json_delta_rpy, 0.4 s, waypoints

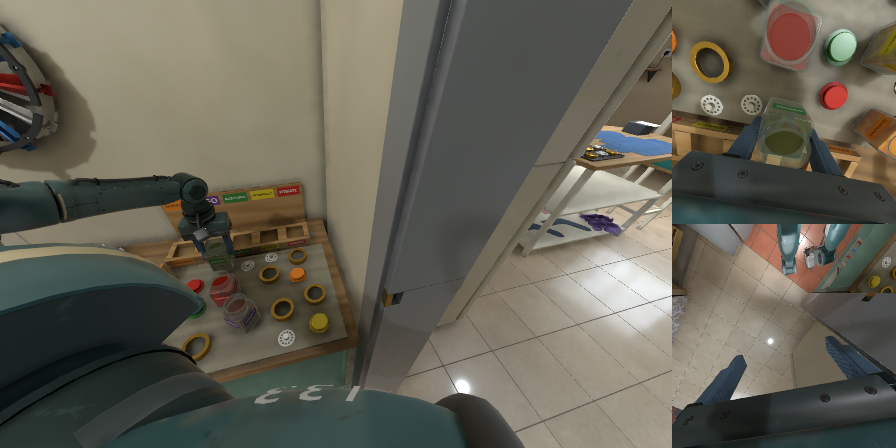R 348 -229 1291, 0 0 -100, 0 100 0, 110. L 332 550 914, -1 0 -100, -67 74 1, 58. Base. Head 29 40. Camera 104 40 1392, 67 36 -64, 48 -88 0

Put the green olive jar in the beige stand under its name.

{"right": {"position": {"x": 0.3, "y": 0.1, "z": -0.2}}, "left": {"position": {"x": 77.7, "y": 26.4, "z": 10.6}, "rotation": {"roll": -0.1, "pitch": 0.0, "yaw": 0.5}, "grip": 0.44}}
